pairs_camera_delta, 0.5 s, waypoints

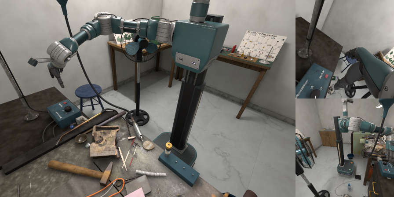R -484 -97 786, -14 75 64, -70 -53 47, 96, tips 15 -11 123, 21 103 125, 4 105 126, -12 106 122, -28 101 104. Base. Camera 1371, 5 -81 -58

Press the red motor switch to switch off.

position x=+133 y=+42 z=-67 rotation rx=-2.1 ry=-10.7 rz=-12.2 thumb thumb_x=+0 thumb_y=-1 thumb_z=+0 index index_x=+0 index_y=+3 index_z=-1 middle middle_x=+0 middle_y=+2 middle_z=+0 ring ring_x=+0 ring_y=+1 ring_z=+0 little little_x=+0 little_y=+4 little_z=-2 | base forward=+0 left=+0 turn_left=+0.0
